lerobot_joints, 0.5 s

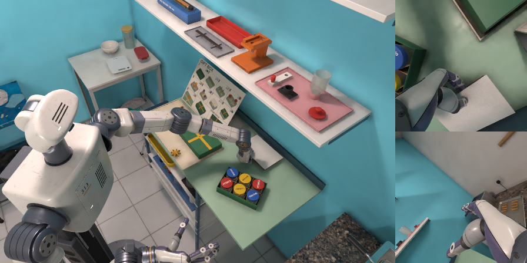R joints 9 16 -14 141 12 -49 98, 500 -82 428, 50 86 3, 86 -50 8, 96, tips 15 -12 123, 21 106 124, 4 106 125, -13 107 122, -28 104 102. L joints 56 42 -65 38 61 -59 -134, 641 578 30, 54 60 -59, 40 44 81, 16, tips 15 -31 124, 24 -63 125, 6 -62 125, -10 -40 66, -21 -39 60. Torso joints 889. Camera 562 -422 1248, -14 66 -74, 98 22 1
{"right_j1.pos": 8.5, "right_j2.pos": 16.2, "right_j3.pos": -14.2, "right_j4.pos": 141.1, "right_j5.pos": 11.7, "right_j6.pos": -48.9, "right_j7.pos": 98.3, "right_grip.pos": 100, "right_thumb_x.pos": 14.9, "right_thumb_y.pos": -12.0, "right_thumb_z.pos": 123.1, "right_index_x.pos": 21.1, "right_index_y.pos": 105.6, "right_index_z.pos": 124.2, "right_middle_x.pos": 3.9, "right_middle_y.pos": 106.3, "right_middle_z.pos": 125.3, "right_ring_x.pos": -12.5, "right_ring_y.pos": 106.7, "right_ring_z.pos": 121.6, "right_little_x.pos": -28.1, "right_little_y.pos": 104.4, "right_little_z.pos": 102.2, "left_j1.pos": 55.7, "left_j2.pos": 42.3, "left_j3.pos": -64.5, "left_j4.pos": 38.0, "left_j5.pos": 61.0, "left_j6.pos": -59.1, "left_j7.pos": -134.2, "left_grip.pos": 16, "left_thumb_x.pos": 15.2, "left_thumb_y.pos": -31.4, "left_thumb_z.pos": 124.0, "left_index_x.pos": 23.9, "left_index_y.pos": -62.8, "left_index_z.pos": 125.1, "left_middle_x.pos": 6.0, "left_middle_y.pos": -61.7, "left_middle_z.pos": 124.8, "left_ring_x.pos": -9.9, "left_ring_y.pos": -40.2, "left_ring_z.pos": 65.8, "left_little_x.pos": -21.4, "left_little_y.pos": -39.4, "left_little_z.pos": 60.0, "t1.pos": 889.4}

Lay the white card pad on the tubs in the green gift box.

{"right_j1.pos": 8.5, "right_j2.pos": 16.2, "right_j3.pos": -14.2, "right_j4.pos": 141.0, "right_j5.pos": 11.8, "right_j6.pos": -48.9, "right_j7.pos": 98.2, "right_grip.pos": 100, "right_thumb_x.pos": 14.9, "right_thumb_y.pos": -12.0, "right_thumb_z.pos": 123.1, "right_index_x.pos": 21.1, "right_index_y.pos": 105.6, "right_index_z.pos": 124.2, "right_middle_x.pos": 3.9, "right_middle_y.pos": 106.3, "right_middle_z.pos": 125.3, "right_ring_x.pos": -12.6, "right_ring_y.pos": 106.7, "right_ring_z.pos": 121.6, "right_little_x.pos": -28.1, "right_little_y.pos": 104.3, "right_little_z.pos": 102.2, "left_j1.pos": 55.8, "left_j2.pos": 42.1, "left_j3.pos": -64.5, "left_j4.pos": 37.4, "left_j5.pos": 61.1, "left_j6.pos": -58.9, "left_j7.pos": -134.6, "left_grip.pos": 10, "left_thumb_x.pos": 15.2, "left_thumb_y.pos": -35.4, "left_thumb_z.pos": 124.0, "left_index_x.pos": 23.9, "left_index_y.pos": -64.2, "left_index_z.pos": 125.2, "left_middle_x.pos": 6.0, "left_middle_y.pos": -56.2, "left_middle_z.pos": 125.1, "left_ring_x.pos": -9.9, "left_ring_y.pos": -40.3, "left_ring_z.pos": 66.3, "left_little_x.pos": -21.1, "left_little_y.pos": -39.5, "left_little_z.pos": 60.1, "t1.pos": 889.4}
